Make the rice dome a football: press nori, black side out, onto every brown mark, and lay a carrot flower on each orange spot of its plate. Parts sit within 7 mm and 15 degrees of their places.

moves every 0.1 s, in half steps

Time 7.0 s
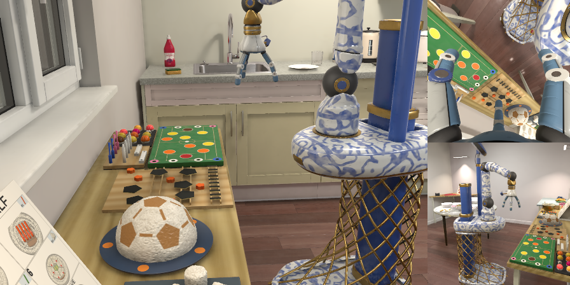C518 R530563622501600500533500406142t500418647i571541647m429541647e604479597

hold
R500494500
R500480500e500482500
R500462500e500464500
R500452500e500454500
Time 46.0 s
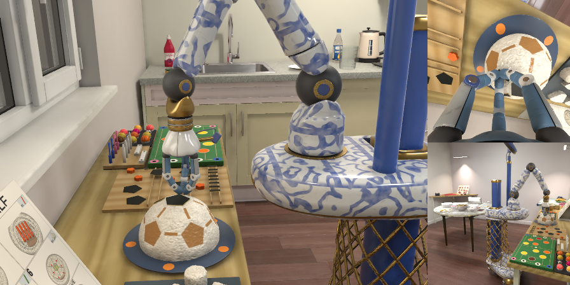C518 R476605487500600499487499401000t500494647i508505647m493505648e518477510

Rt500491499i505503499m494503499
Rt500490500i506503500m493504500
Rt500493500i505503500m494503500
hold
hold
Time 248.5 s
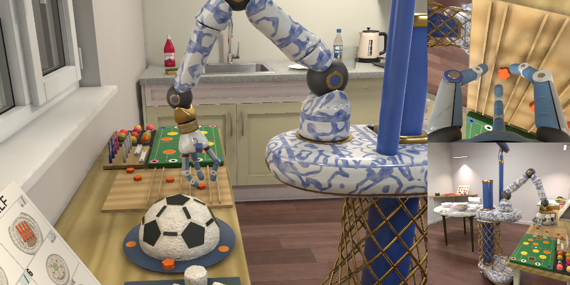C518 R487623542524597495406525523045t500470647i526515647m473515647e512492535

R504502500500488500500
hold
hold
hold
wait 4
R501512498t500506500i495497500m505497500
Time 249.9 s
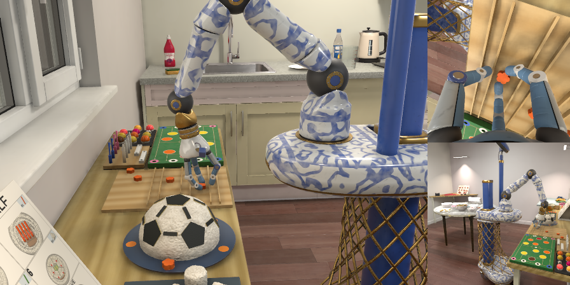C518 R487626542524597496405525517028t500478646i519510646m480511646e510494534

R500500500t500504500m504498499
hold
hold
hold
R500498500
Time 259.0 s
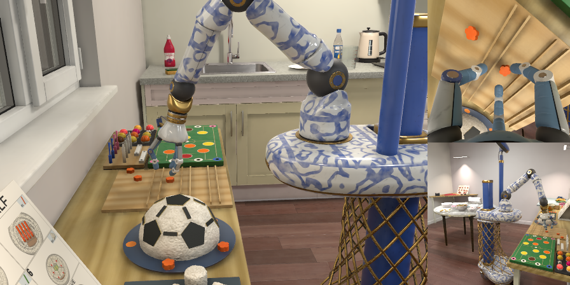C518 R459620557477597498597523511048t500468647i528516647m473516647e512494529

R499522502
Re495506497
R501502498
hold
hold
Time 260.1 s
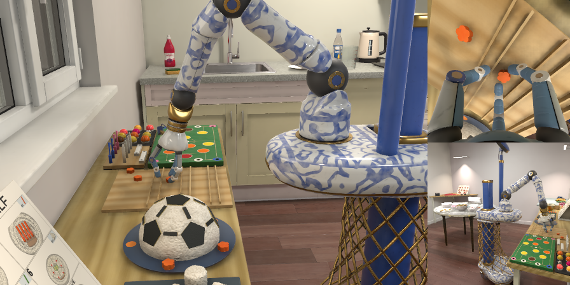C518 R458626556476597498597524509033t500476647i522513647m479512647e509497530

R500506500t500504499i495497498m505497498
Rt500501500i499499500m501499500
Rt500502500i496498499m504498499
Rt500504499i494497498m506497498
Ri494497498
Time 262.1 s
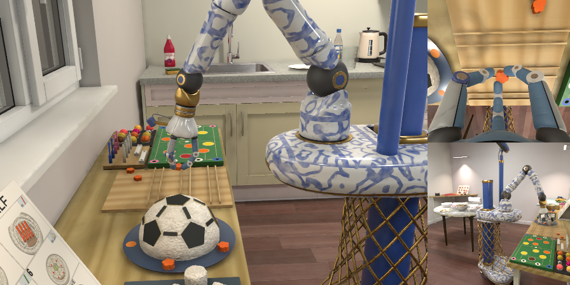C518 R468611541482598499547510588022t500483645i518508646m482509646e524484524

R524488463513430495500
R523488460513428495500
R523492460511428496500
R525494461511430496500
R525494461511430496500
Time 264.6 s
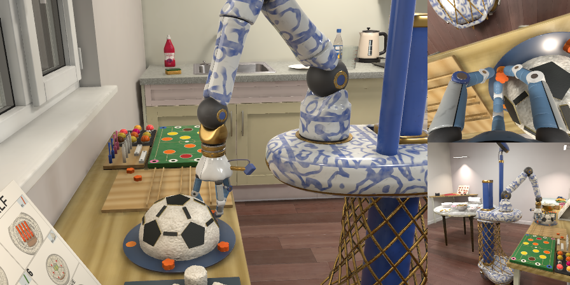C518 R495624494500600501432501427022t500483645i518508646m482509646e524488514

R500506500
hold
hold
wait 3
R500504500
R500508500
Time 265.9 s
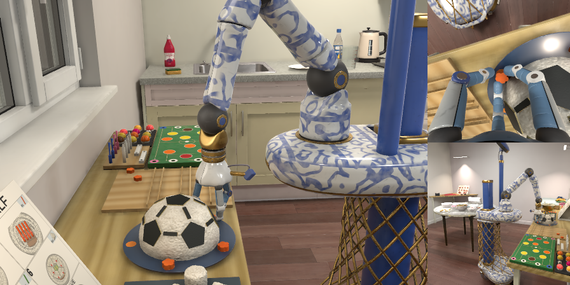C518 R495627494500600501431500427022t500483645i518508646m482509646e522490513

R502502501
hold
hold
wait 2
Rt500496501i500502500m501502500
Rt500490501i506505500m495505500
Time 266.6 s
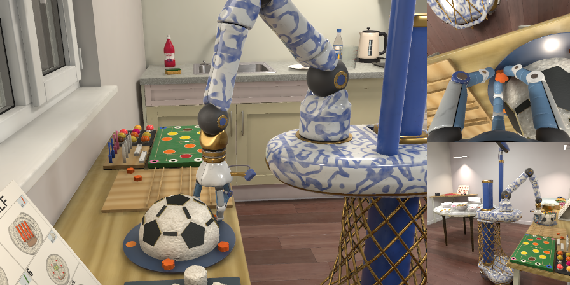C518 R495627494500600501431500427023t500482645i518509646m482509646e522490513

Rt500486501i509507500m491507500
Ri509506500m491506500
hold
Ri502502500
hold
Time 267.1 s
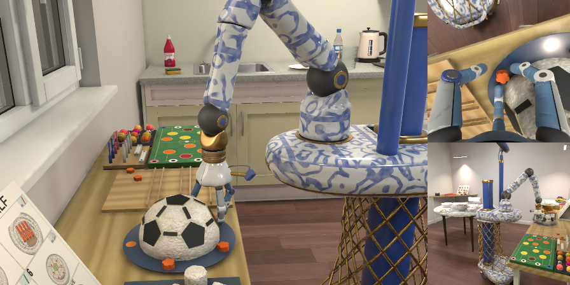C518 R495628494500600501431500427048t500468647i528516646m472516646e521490513

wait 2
R500498500
R500494500m501500500
R500490500
R501482503
R501472507
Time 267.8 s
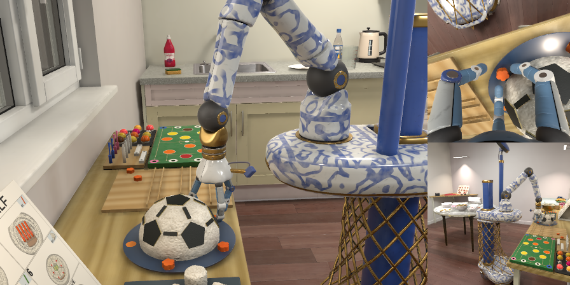C518 R495625494500600501431500427048t500468647i528516646m473516646e523489514

R496458518500498500500
R488448530501496498500
R471442546501494498500
R456444561500492500500
R442452572500490500500
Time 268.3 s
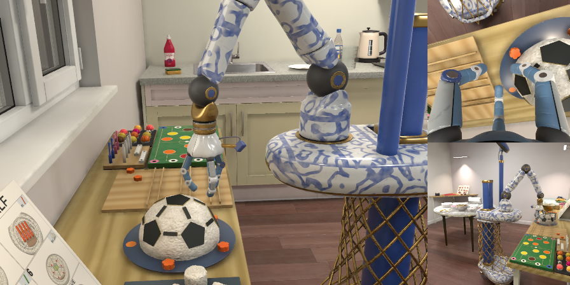C518 R488611505500600501435500424048t500468647i528516646m473516646e527481525

R434462579500490500500
R428472581500490500500
R427478583500490500500
R427484583502490501500
R426490582502490501500
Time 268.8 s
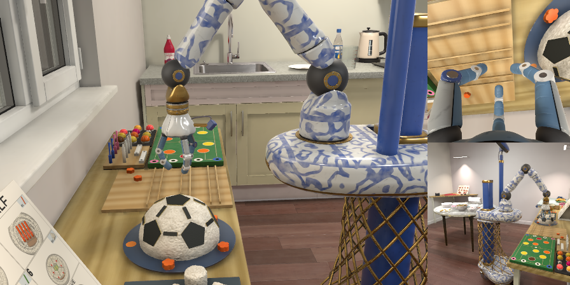C518 R470605526500600501443501418048t500468647i527516646m473516646e524482539

R426496582502490501500
R426502582500490500500
R426506582500490500500
R424512581501488503500
R425520579501488503500
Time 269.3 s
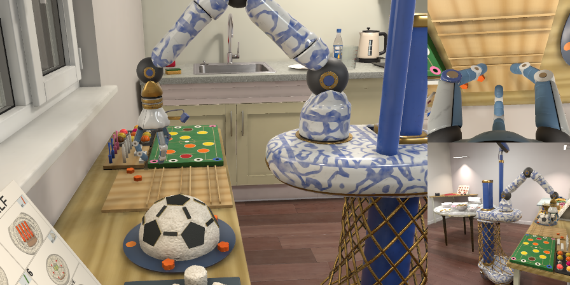C518 R452606546501600500450501413048t500468647i527516646m473516646e514491550

R428530577501490503500
R434542568502492501500
R447550557502492501500
R461554539
R475554524
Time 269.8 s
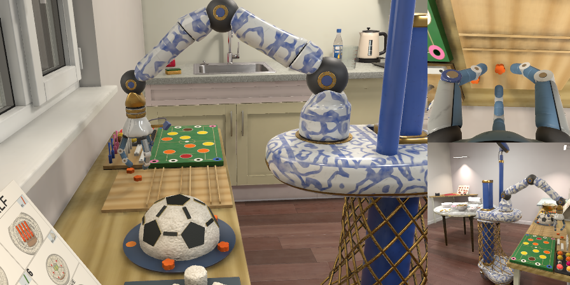C518 R437618563501600501457501410048t500468647i527516646m473516646e503507559

R489544510499498502500
R496530503
R500514500
hold
hold
hold
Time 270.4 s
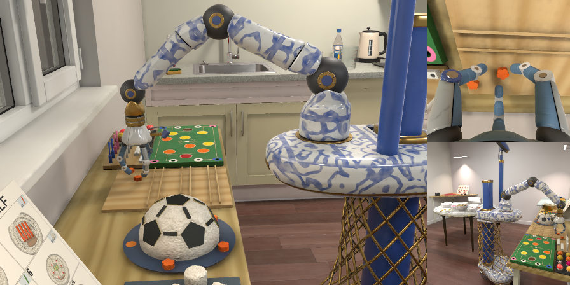C518 R436624563501600501457501410048t500468647i527516646m473516646e500512560

hold
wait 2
R500512500t500503500i498498500m502498500
R500522500502502501500t500509500i493495500m507496500
R500520500t500512500i490494500m509494500
Rt500508500i493496500m507496500
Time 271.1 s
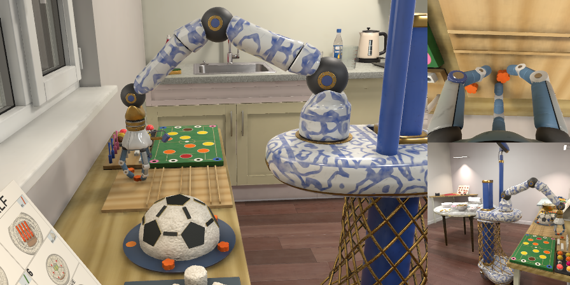C518 R436627563500600501457501410030t500478647i521512647m479512646e500514560

Rt500503499i495498499m504497499
Rt500502499i496498499m504498499
Rt500503499i495498498m505498498
hold
hold
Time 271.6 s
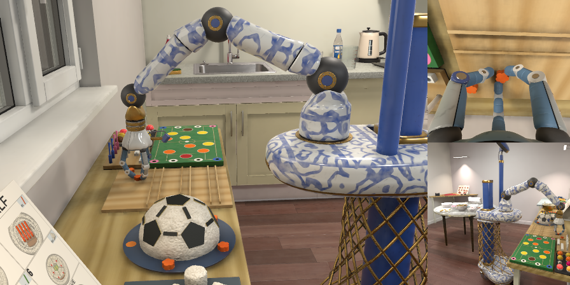C518 R436627563500600501457501410024t500482645i519510646m481510646e499514560

hold
hold
R501488498
R503478495
R506466483500496500500
R511462468498490499500
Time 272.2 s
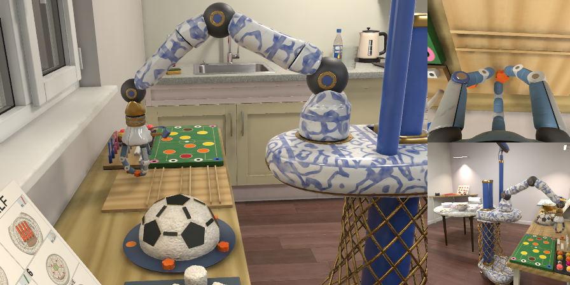C518 R436622561500600501458501409024t500482645i518510646m481510646e501511559

R520460448498478499500
R526464431500468500500
R531470415500462500500
R533478407500458500500
R534484405500456500500
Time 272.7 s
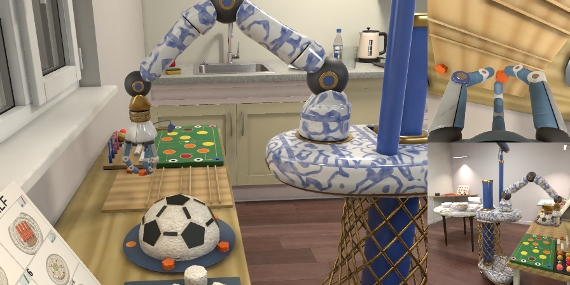C518 R444614541499600501488501401024t500482645i518510646m481510646e506501552

R536488404501456498500
R537494403499456497500
R536500402498456499500
R535506404500458500500
R536510404500458500500
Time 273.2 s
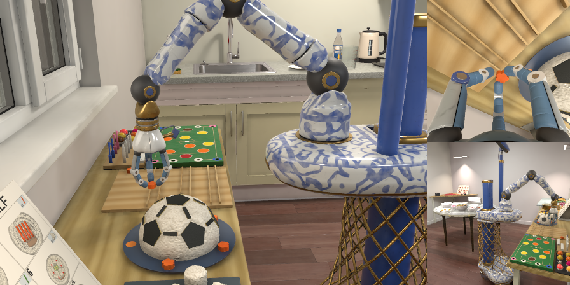C518 R452614518500600501524501403024t500482645i518510646m481510646e508497542

R535518412498462499500
R529524425498466499500
R523532442500476500500
R516534457500486500500
R509530476
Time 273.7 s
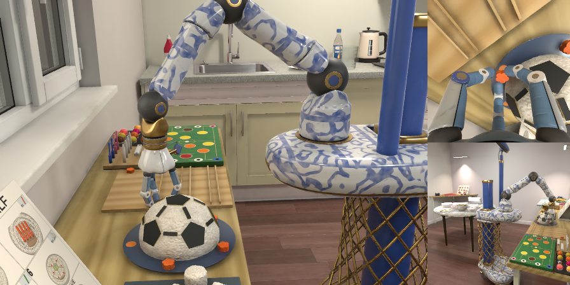C518 R459622500500600501548501412024t500482645i518510646m481510646e506500533

R505522489
R502512496
hold
hold
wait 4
R500508500
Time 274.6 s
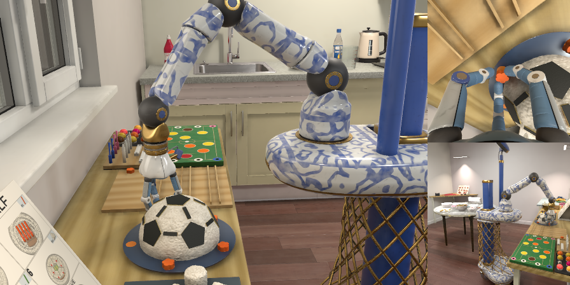C518 R459624499500600501548501412024t500482645i518510646m481510646e505502532

R500516500500498500500
R500516500
R500512500
R500508500
R500506500
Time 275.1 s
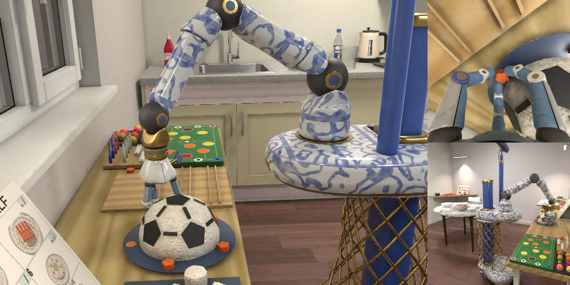C518 R459627499500600501549501413024t500482645i518510646m481510646e503504532

hold
hold
hold
hold
Rt500499500i498500499m502499499
Rt500493501i502502500m498502500
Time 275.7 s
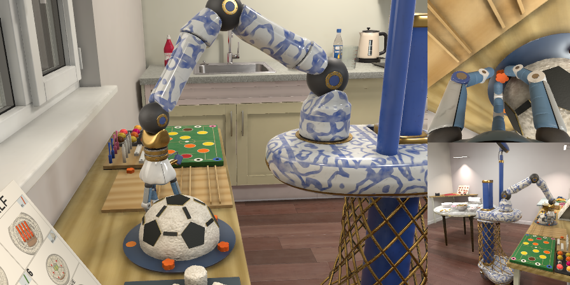C518 R459628499500600501549501413024t500482645i518510646m481510646e503504531

Rt500488501i508505501m493505501
Rt500488501i509506501m492506501
hold
hold
hold
hold
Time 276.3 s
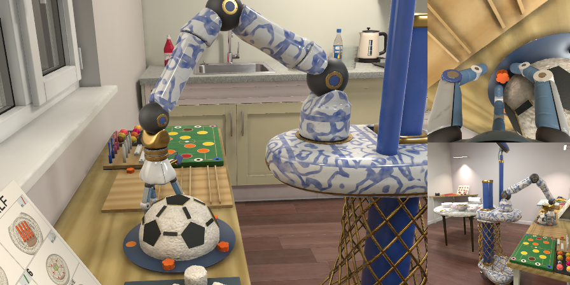C518 R459628499500600501549501413047t500468647i528516647m473516647e503504531

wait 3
R500494500
R498488504
R498480508
R494472517
R485466531500496500500e510482520
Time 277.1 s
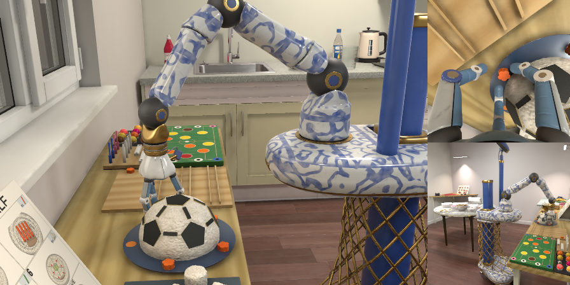C518 R459624500500600501549501413047t500468647i528516647m473516647e505502533

R476464551500488500500e508484535
R467466570500480500500e505490551
R460470585500474500500e502496561
R457476595501468498500
R456482597501468498500
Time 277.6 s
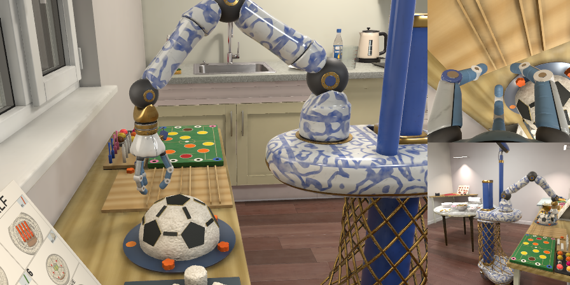C518 R451616516500600500562501421047t500468647i528516647m473516647e506500546

R456486598500468500500
R454490598499468502500
R455494600500466500500
R455496600500466500500
R455500600502468501500
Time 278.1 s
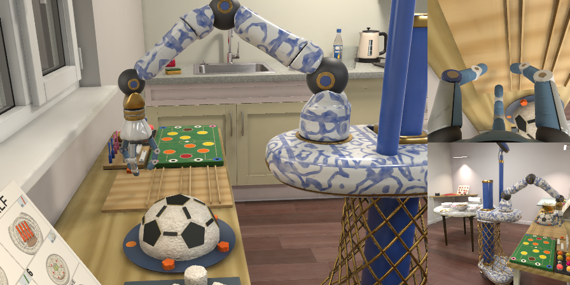C518 R440613542501600500582499443047t500468647i528516647m473516647e504507562

R455504600502468501500
R456508598502468501500
R457514595499468502500
R461520588499472502500
R467528575502478501500
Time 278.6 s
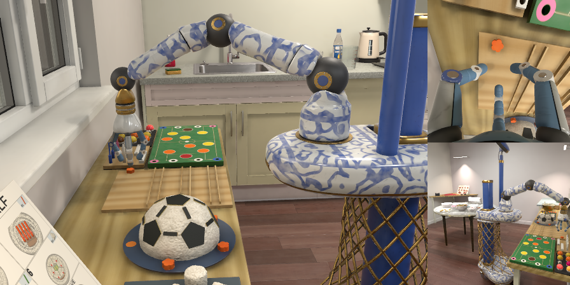C518 R427616569501600500596499471047t500468647i528516647m473516647e501520573

R473534556502486501500
R482534533
R490528517
R497518505
R500508500
